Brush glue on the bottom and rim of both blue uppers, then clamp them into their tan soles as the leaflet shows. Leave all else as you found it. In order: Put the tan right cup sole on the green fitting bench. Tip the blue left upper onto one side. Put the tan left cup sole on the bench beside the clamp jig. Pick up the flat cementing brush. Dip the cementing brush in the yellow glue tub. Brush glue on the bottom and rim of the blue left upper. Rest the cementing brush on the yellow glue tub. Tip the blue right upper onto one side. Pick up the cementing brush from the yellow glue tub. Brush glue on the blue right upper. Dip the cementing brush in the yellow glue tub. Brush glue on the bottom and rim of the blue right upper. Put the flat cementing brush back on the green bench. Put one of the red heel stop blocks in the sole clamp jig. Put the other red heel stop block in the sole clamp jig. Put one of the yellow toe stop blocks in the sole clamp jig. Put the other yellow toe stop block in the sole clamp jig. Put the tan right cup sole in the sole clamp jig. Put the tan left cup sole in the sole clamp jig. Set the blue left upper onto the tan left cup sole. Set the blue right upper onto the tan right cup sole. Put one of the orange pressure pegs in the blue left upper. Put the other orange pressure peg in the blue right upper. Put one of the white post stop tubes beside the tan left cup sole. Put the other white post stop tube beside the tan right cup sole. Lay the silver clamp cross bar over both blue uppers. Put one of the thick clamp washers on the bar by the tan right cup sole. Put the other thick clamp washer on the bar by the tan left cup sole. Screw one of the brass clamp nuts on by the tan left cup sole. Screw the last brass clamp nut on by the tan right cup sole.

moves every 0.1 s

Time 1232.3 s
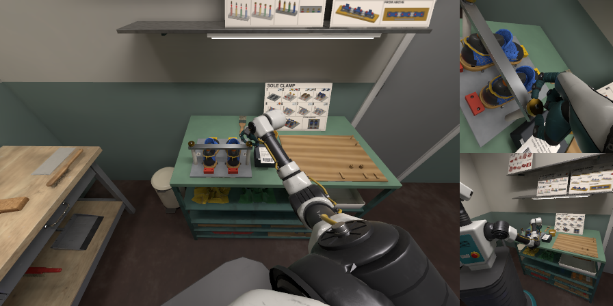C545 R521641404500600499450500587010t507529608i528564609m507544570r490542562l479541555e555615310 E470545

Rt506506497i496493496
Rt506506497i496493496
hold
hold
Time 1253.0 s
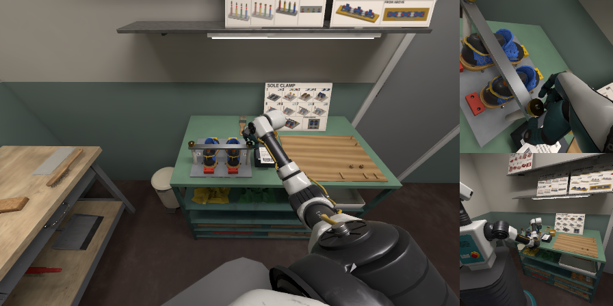C545 R521642404500600499450501587025t516519606i516574608m507543574r490540566l479539560e555615310 E470545

hold
R500499498
R499499498
hold
R499499499
R500499499
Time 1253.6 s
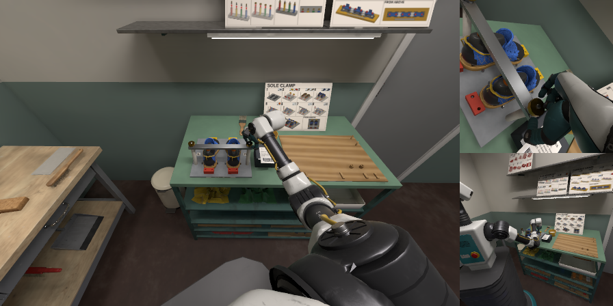C545 R521642404500600499450501587025t516519606i516574608m507543574r490540566l479539560e555615310 E470545

hold
R500499498
hold
R499499499
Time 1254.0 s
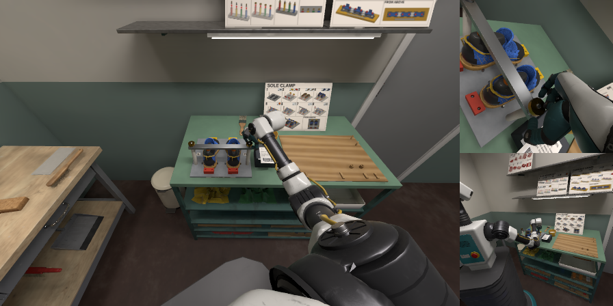C545 R521643404500600499450501587025t516519606i516574608m507543574r490540566l479539560e555616310 E470545

R499499499
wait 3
R500497498
R500496498
R500496499
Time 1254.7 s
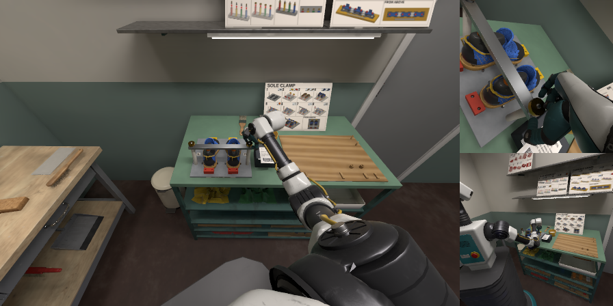C545 R521642404500600499450501587025t516519606i516574608m507543574r490540566l479539560e555616310 E470545

R499496499
R499496499
hold
hold
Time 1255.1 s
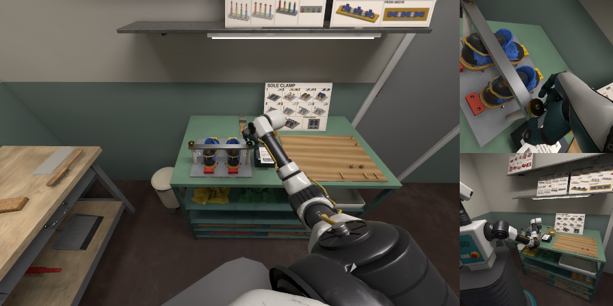C545 R521642404500600499450501587025t516519606i516574608m507543574r490540566l479539560e555615310 E470545

hold
Rt501504500i501495500
hold
Rt500504500i500495500
Ri500495500
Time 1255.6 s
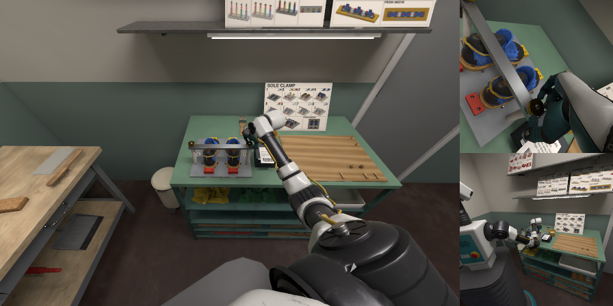C545 R521642404500600499450501587019t517523606i517569608m507543574r490540566l479539560e555615310 E470545

Rt499500500i501495500
Rt500496500i501495500
Rt500501500i500498499
R500498498t500504499i500496498m500500498r500500498l500500498
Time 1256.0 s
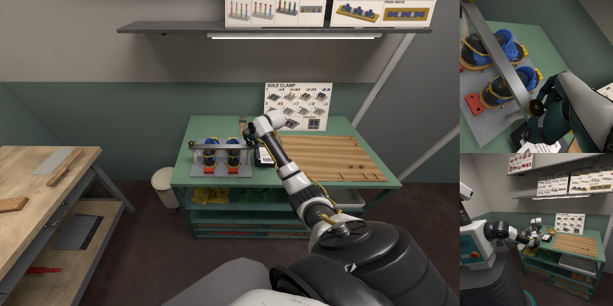C545 R521642404500600499450501587018t516522606i517566608m507543574r490540566l479539560e555615310 E470545

Rt501508498i501494496m500500497r500500497l501500497
Ri501494497m500500497
Rt501507498i501492497m500500497r500500497l501501497
Rm500500497r500500497
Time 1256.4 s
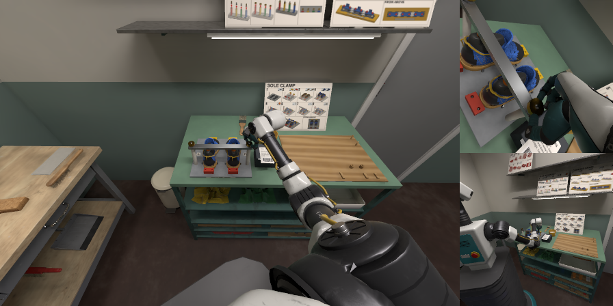C545 R521642404500600499450501587015t517525606i517567608m507544570r490540562l479540556e555615310 E470545

Rm500500497l500500498
R499498499t500504499i501494498m500500497r500500497l500500498
Rt500502499i501496499m500500497l500500498
Rm500500497r500501498l500501498
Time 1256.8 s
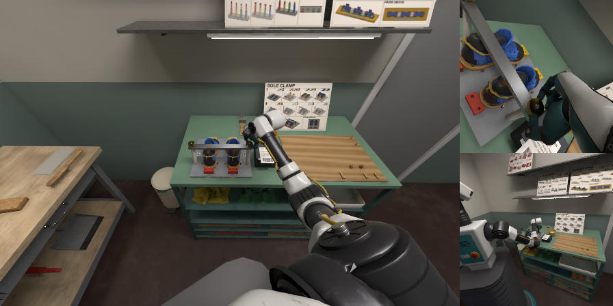C545 R521642404500600499450501587015t517525607i517567608m507544566r490540559l479540554e555615310 E470545

Rm500501498
Rr500502500
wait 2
Ri500495498m500500501
hold
Rt501503499i501494498r500500499
Rt500502499i501495498
hold
R499498499500503500500
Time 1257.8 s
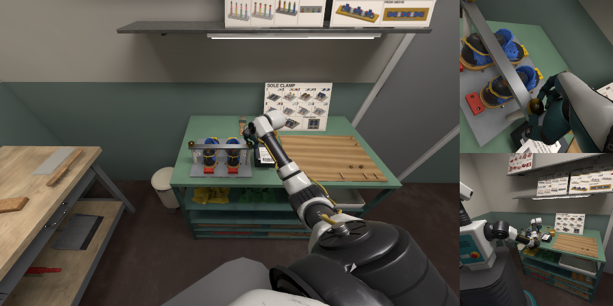C545 R521642404500600499451501587016t517525607i517567608m507545566r490542558l478541553e555615310 E470545

R499498499500509500500
R499498499500514500500
R498498499500516499500t501503498i501495498m500500499
R499498498500516499500t501504498i501494498m500500498l500501499
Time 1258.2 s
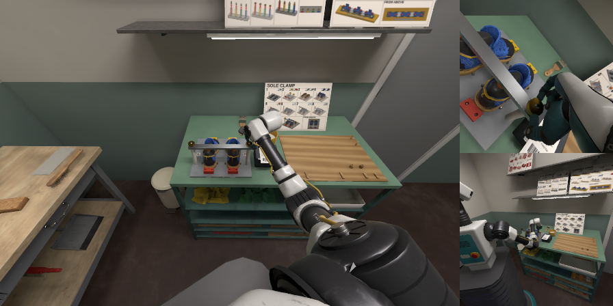C545 R521642404500600499468501595015t516525607i518566608m507545565r490542558l478541553e552617309 E470545

R499498498500515500500t502505498r499501499
R499499499500516500500i501493498m500500498r499501498l500501499
R499499499500516500500
R499499499500516499500t502506497i501493497l500500499
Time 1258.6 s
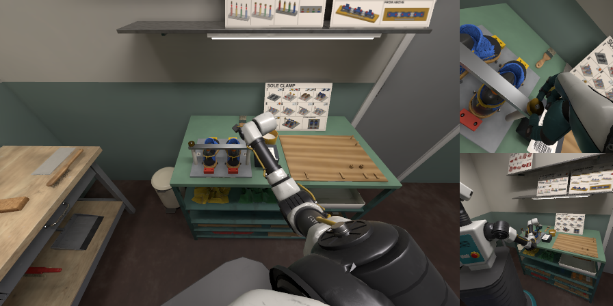C545 R522642404499600499490501600015t516526607i518566608m507545563r490543556l478542551e547620308 E470545

R500499498500515499500
R500498498500516499500
R499498498500516500500
R499498499500514500500
